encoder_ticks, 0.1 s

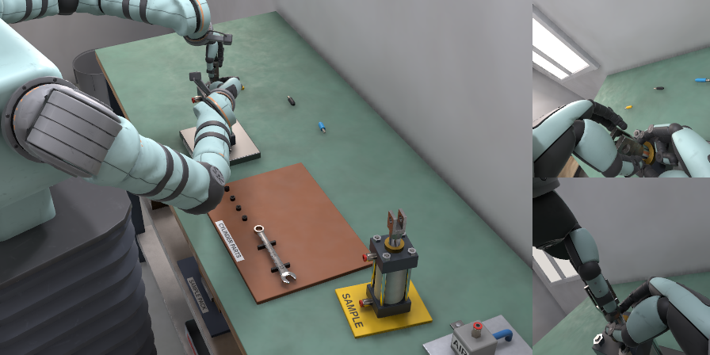R joints 41 2 -50 63 9 -14 110, 525 174 184, 8 95 -31, 100 -8 0, 6, tips 13 27 104, 13 53 105, 5 38 53. L joints 63 41 -64 95 78 -119 142, 529 176 220, 0 -2 -100, -76 -65 1, 40, tips 13 -13 104, 18 -66 106, 3 -66 105. Torso joints 425. Base. Camera -271 -1055 1066, 47 62 -62, 78 -62 -3
2518,2075,1483,2765,2155,1885,3304,6,13,27,104,13,53,105,5,38,53,2761,2516,1316,3123,2932,699,3665,40,13,-13,104,18,-66,106,3,-66,105,425,0,0,2048

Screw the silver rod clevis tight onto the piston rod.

2517,2075,1484,2767,2154,1884,3304,0,15,44,98,16,36,99,5,38,53,2778,2491,1309,3090,2993,617,3785,41,13,-13,104,18,-66,106,3,-66,105,425,0,0,2048
